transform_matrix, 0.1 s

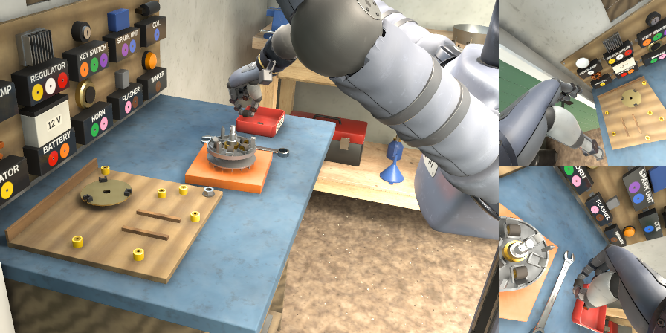R 509 -273 112, -6 -30 -95, 98 -18 0, 3, tips 15 33 124, 16 58 126, 7 44 66, -10 42 59, -22 40 53. L 580 119 443, 0 0 -100, -100 -9 0, 96, tips 15 12 123, 21 -106 124, 4 -106 125, -13 -107 122, -28 -104 102. Base. Camera 331 877 570, 12 -88 -46, -98 -17 6
right matrix: 0.171 0.984 -0.056 0.509 0.938 -0.181 -0.296 -0.273 -0.302 -0.002 -0.953 0.112; gripper: 0.003; thumb: 0.015 0.033 0.124; index: 0.016 0.058 0.126; middle: 0.007 0.044 0.066; ring: -0.010 0.042 0.059; little: -0.022 0.040 0.053
left matrix: 0.089 -0.996 -0.002 0.580 -0.996 -0.089 -0.002 0.119 0.002 0.002 -1.000 0.443; gripper: 0.096; thumb: 0.015 0.012 0.123; index: 0.021 -0.106 0.124; middle: 0.004 -0.106 0.125; ring: -0.013 -0.107 0.122; little: -0.028 -0.104 0.102
base: 0.000 0.000 0.000

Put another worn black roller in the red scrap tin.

right matrix: 0.393 0.911 -0.127 0.499 0.869 -0.413 -0.274 -0.331 -0.302 -0.002 -0.953 0.098; gripper: 0.000; thumb: 0.016 0.041 0.122; index: 0.017 0.050 0.124; little: -0.021 0.040 0.053
left matrix: 0.089 -0.996 -0.002 0.579 -0.996 -0.089 -0.002 0.119 0.002 0.002 -1.000 0.443
